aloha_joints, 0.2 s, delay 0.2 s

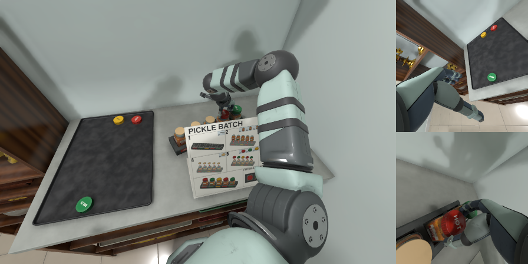R joints 130 41 15 85 64 0 25, 488 -525 118, 0 0 -100, 13 -99 0, 65, tips 13 -1 104, 20 78 105, 6 77 105, -8 35 50. L joints 170 54 55 138 73 -17 -11, 380 228 321, 0 0 -100, -100 0 0, 81, tips 13 10 103, 18 -89 104, 3 -89 105, -11 -90 102. Torso joints 710. Base. Head -39 49. Camera 116 -49 640, 51 -41 -75, -63 -78 0
[2.967, 0.938, 0.966, 2.402, 1.278, -0.301, -0.194, 1.00, 0.013, 0.010, 0.103, 0.018, -0.089, 0.104, 0.003, -0.089, 0.105, -0.011, -0.090, 0.102, 2.272, 0.715, 0.268, 1.485, 1.111, 0.007, 0.429, 0.81, 0.013, -0.001, 0.104, 0.020, 0.078, 0.105, 0.006, 0.077, 0.105, -0.008, 0.035, 0.050, 0.710, 0.000, 0.000, 0.000, -0.676, 0.849]

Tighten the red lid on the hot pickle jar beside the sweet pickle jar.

[2.964, 0.937, 0.965, 2.400, 1.277, -0.299, -0.195, 1.00, 0.013, 0.010, 0.103, 0.018, -0.089, 0.104, 0.003, -0.089, 0.105, -0.011, -0.090, 0.102, 2.602, 0.966, 0.015, 1.691, 0.643, 0.153, -0.411, 0.82, 0.012, 0.000, 0.105, 0.020, 0.079, 0.105, 0.006, 0.078, 0.105, -0.008, 0.034, 0.054, 0.710, 0.000, 0.000, 0.000, -0.674, 0.849]
